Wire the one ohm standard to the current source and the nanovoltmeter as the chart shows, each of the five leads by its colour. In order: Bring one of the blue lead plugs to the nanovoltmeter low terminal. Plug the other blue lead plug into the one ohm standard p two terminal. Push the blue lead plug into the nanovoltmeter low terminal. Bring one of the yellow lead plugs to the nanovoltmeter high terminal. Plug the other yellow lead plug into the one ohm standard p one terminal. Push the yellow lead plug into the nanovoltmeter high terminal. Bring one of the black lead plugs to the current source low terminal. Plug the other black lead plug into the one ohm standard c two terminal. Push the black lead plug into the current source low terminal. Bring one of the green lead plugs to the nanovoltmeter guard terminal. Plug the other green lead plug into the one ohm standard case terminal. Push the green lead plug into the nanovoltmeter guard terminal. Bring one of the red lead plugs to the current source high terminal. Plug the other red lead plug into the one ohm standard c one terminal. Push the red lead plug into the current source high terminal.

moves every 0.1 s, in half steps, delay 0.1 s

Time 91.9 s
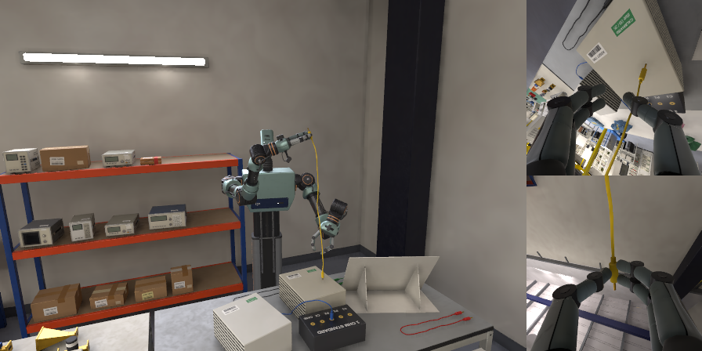C511 R549523594594467500500500600006t500488644i512511645m488511646e476602644 L565664609452582468586537465024t500521645i512480647m488480647e592668688

Rm500481490
hold
hold
hold
hold
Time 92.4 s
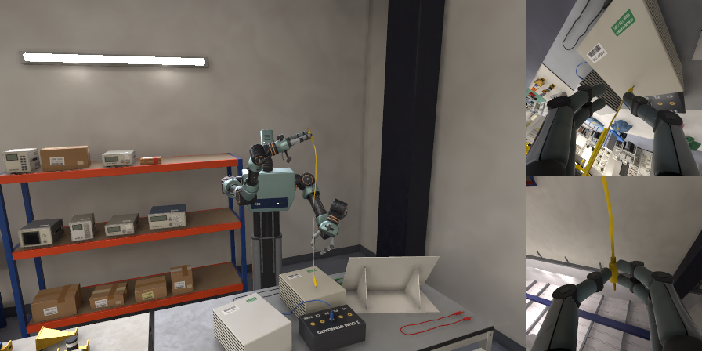C511 R549523594594467500500500600005t500488644i512511645m488510645e476602644 L565664609452582468586537465024t500521645i512480647m488480647e592668688

hold
hold
hold
hold
hold
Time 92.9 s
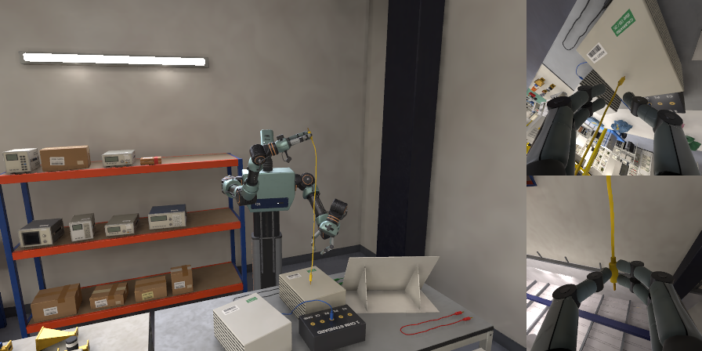C511 R549523594594467500500500600005t500488644i512511645m488510645e476602644 L565664609452582468586537465024t500521645i512480647m488480647e592668688

hold
hold
hold
hold
hold
